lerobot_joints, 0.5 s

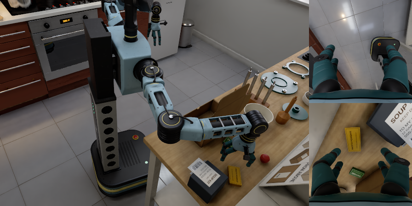R joints 94 104 -90 91 -91 95 21, 319 -604 111, -1 0 -100, -83 55 1, 90, tips 19 -52 131, 19 54 131, -19 54 131, -19 -54 131. L joints 28 103 -27 118 -79 86 -69, 362 420 133, 0 0 -100, 0 -100 0, 112, tips 19 66 131, 19 -66 131, -19 -66 131, -19 66 131. Torso joints 604. Base. Camera -265 -964 906, 33 66 -67, 92 -38 8
{"right_j1.pos": 94.5, "right_j2.pos": 104.2, "right_j3.pos": -89.8, "right_j4.pos": 91.4, "right_j5.pos": -90.9, "right_j6.pos": 94.8, "right_j7.pos": 20.8, "right_grip.pos": 81, "right_thumb_x.pos": 18.6, "right_thumb_y.pos": -52.5, "right_thumb_z.pos": 131.4, "right_index_x.pos": 18.6, "right_index_y.pos": 53.8, "right_index_z.pos": 131.4, "right_middle_x.pos": -18.6, "right_middle_y.pos": 53.8, "right_middle_z.pos": 131.5, "right_ring_x.pos": -18.6, "right_ring_y.pos": -53.7, "right_ring_z.pos": 131.5, "left_j1.pos": 28.1, "left_j2.pos": 103.3, "left_j3.pos": -26.9, "left_j4.pos": 117.9, "left_j5.pos": -78.7, "left_j6.pos": 86.1, "left_j7.pos": -68.7, "left_grip.pos": 100, "left_thumb_x.pos": 18.6, "left_thumb_y.pos": 66.1, "left_thumb_z.pos": 131.0, "left_index_x.pos": 18.6, "left_index_y.pos": -66.1, "left_index_z.pos": 131.0, "left_middle_x.pos": -18.6, "left_middle_y.pos": -66.1, "left_middle_z.pos": 131.0, "left_ring_x.pos": -18.6, "left_ring_y.pos": 66.1, "left_ring_z.pos": 131.0, "t1.pos": 603.6, "forward.pos": 0.0, "left.pos": 0.0, "turn_left.pos": 0.0}

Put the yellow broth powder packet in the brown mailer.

{"right_j1.pos": 92.1, "right_j2.pos": 102.0, "right_j3.pos": -93.2, "right_j4.pos": 86.4, "right_j5.pos": -90.4, "right_j6.pos": 89.1, "right_j7.pos": 17.2, "right_grip.pos": 60, "right_thumb_x.pos": 18.6, "right_thumb_y.pos": -42.1, "right_thumb_z.pos": 131.4, "right_index_x.pos": 18.6, "right_index_y.pos": 41.9, "right_index_z.pos": 131.5, "right_middle_x.pos": -18.6, "right_middle_y.pos": 41.8, "right_middle_z.pos": 131.5, "right_ring_x.pos": -18.6, "right_ring_y.pos": -41.8, "right_ring_z.pos": 131.5, "left_j1.pos": 28.1, "left_j2.pos": 103.3, "left_j3.pos": -26.9, "left_j4.pos": 117.9, "left_j5.pos": -78.7, "left_j6.pos": 86.2, "left_j7.pos": -68.6, "left_grip.pos": 100, "left_thumb_x.pos": 18.6, "left_thumb_y.pos": 66.1, "left_thumb_z.pos": 131.0, "left_index_x.pos": 18.6, "left_index_y.pos": -66.1, "left_index_z.pos": 131.0, "left_middle_x.pos": -18.6, "left_middle_y.pos": -66.1, "left_middle_z.pos": 131.0, "left_ring_x.pos": -18.6, "left_ring_y.pos": 66.1, "left_ring_z.pos": 131.0, "t1.pos": 603.6, "forward.pos": 0.0, "left.pos": 0.0, "turn_left.pos": 0.0}
